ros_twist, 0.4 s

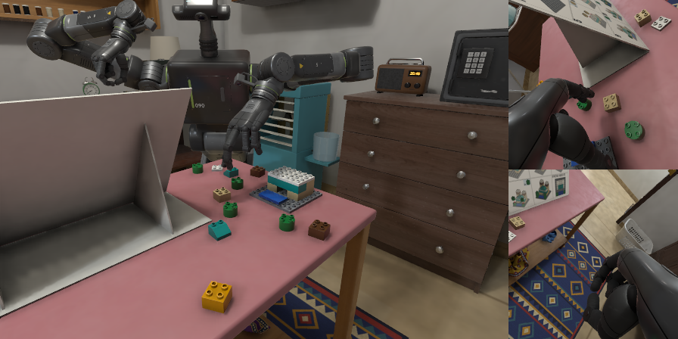R 357 -240 233, 0 0 -100, 87 -50 0, 0, tips 17 38 105, 20 56 107, 7 45 63, -10 43 56, -22 42 51. L 561 152 93, -1 1 -100, -80 60 1, 96, tips 15 13 123, 24 -105 124, 6 -106 125, -10 -41 66, -22 -39 59. Base. Camera 1223 198 317, -93 -3 -36, -3 100 0

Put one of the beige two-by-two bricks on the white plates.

right_twist: {linear: {x: 0.001, y: -0.002, z: -0.001}, angular: {x: 0.00, y: 0.00, z: 0.00}}
right_gripper: {position: 0.000}
right_thumb: {thumb_x: 0.006, thumb_y: 0.043, thumb_z: -0.025}
right_index: {index_x: 0.007, index_y: -0.040, index_z: -0.025}
right_middle: {middle_x: -0.002, middle_y: 0.000, middle_z: -0.005}
right_ring: {ring_x: 0.000, ring_y: 0.001, ring_z: -0.002}
right_little: {little_x: -0.001, little_y: 0.000, little_z: -0.002}
left_twist: {linear: {x: 0.090, y: -0.106, z: -0.094}, angular: {x: -0.01, y: 0.00, z: -0.39}}
left_gripper: {position: 0.078}
left_thumb: {thumb_x: 0.000, thumb_y: -0.038, thumb_z: 0.004}
left_index: {index_x: 0.000, index_y: 0.034, index_z: 0.002}
left_middle: {middle_x: 0.000, middle_y: 0.034, middle_z: 0.000}
left_ring: {ring_x: 0.000, ring_y: 0.000, ring_z: 0.000}
left_little: {little_x: 0.000, little_y: 0.000, little_z: 0.000}
cmd_vel: {linear: {x: 0.000, y: 0.000}, angular: {z: 0.000}}
